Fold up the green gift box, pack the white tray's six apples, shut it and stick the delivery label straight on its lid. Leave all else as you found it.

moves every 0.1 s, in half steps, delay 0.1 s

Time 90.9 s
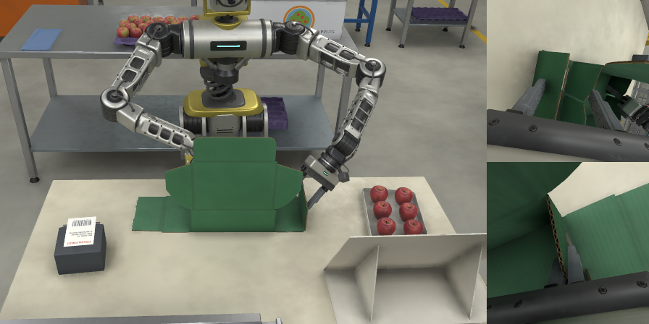C535 R473762557495592461401500513003e411691601 L547745561439572466425434496070e608679641

hold
hold
hold
L497510500503502494505
L494518500508504488516
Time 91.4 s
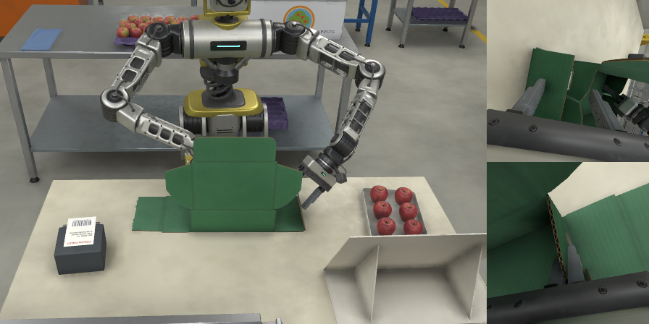C535 R473762557494592461401500513003e411691601 L546746561439571466425434496070e607680640

L492526500511506482500e480480466
L490530498514508477509
L492536500514508474500
L492540500511506474504
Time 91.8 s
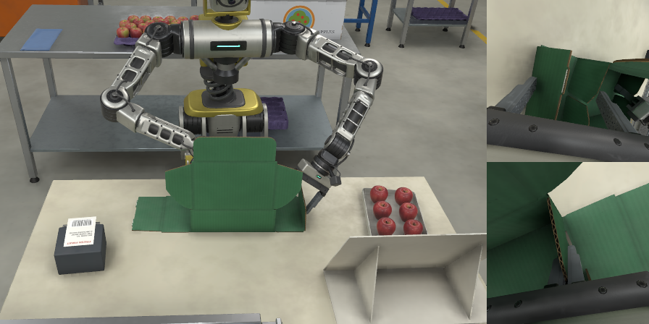C535 R473762557494592461401500513003e411691601 L545751561449582475416446495096e602675632

L493538501508504479500
L497542503508504482500
L494542503
L485516495
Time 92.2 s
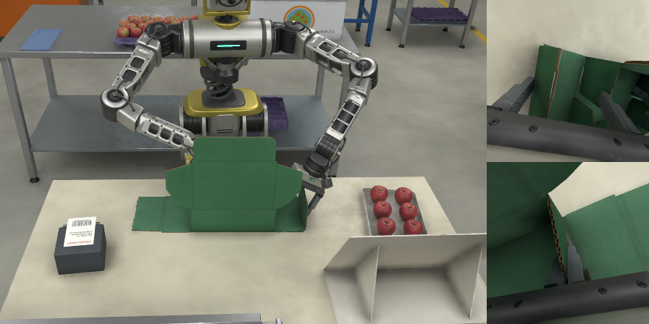C535 R473762557494592461401500513003e411691601 L544757562460590481409458496100e598675627

L485488495
L483470496498500504500
L478454496498500510500
L471448494499500514500
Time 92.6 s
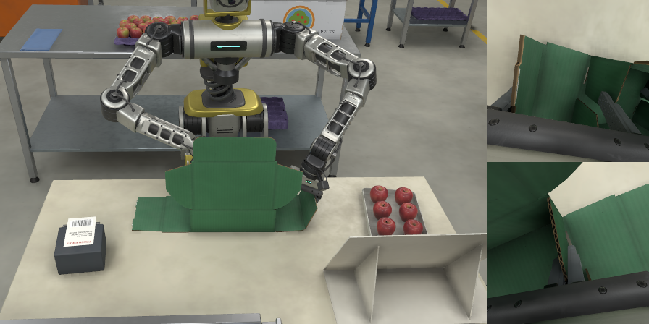C535 R473762557494592461401500513003e411691601 L543752562460590480409459495102e599672628

L456448494499500514500
L442450493498502515500e496482496
R503528506 L427460493499502514500
L420478495499502511500
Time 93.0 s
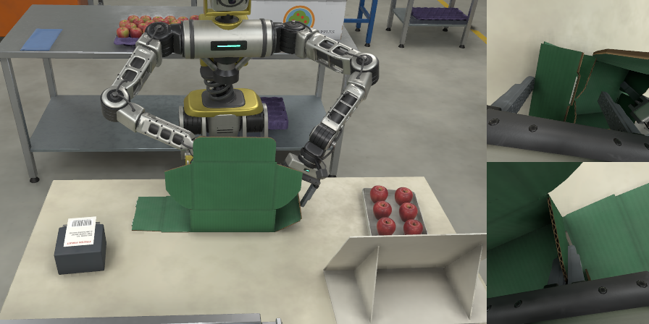C535 R473762557494592461401499513003e411691601 L536740561456587480411454495101e598667627

L421496496
L431514495
L453526496
L476532497
